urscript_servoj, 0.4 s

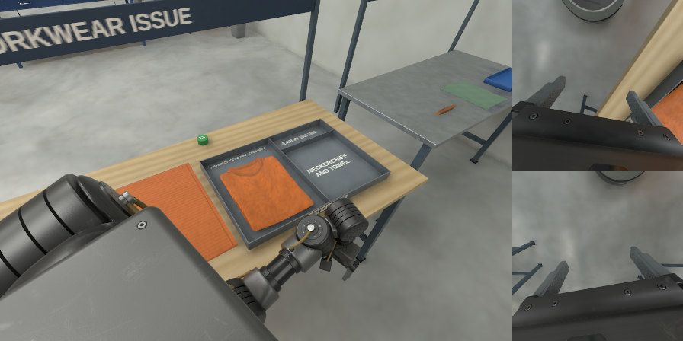R joints 82 41 -105 92 -70 -7 141, 519 -323 183, 0 0 -100, 0 100 0, 110. L joints 14 -9 -7 98 -17 -113 25, 478 141 127, 0 0 -100, 0 100 0, 110. Torso joints 915. Base. Head 45 45. Camera 108 56 814, 50 50 -71, 71 -71 0
servoj([1.4354, 0.7099, -1.8365, 1.6084, -1.2209, -0.1144, 2.4631]) # right
rq_move(0) # right
servoj([0.2399, -0.1511, -0.1221, 1.7053, -0.2973, -1.9802, 0.4296]) # left
rq_move(0) # left
set_torso([0.915])
set_base([0.000, 0.000, 0.0000])
set_head([0.7843, 0.7868])

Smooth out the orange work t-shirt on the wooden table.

servoj([1.4367, 0.7082, -1.8356, 1.6108, -1.2235, -0.1150, 2.4673]) # right
servoj([0.2381, -0.1506, -0.1187, 1.7083, -0.2974, -1.9805, 0.4259]) # left
set_base([0.000, 0.000, 0.1916])
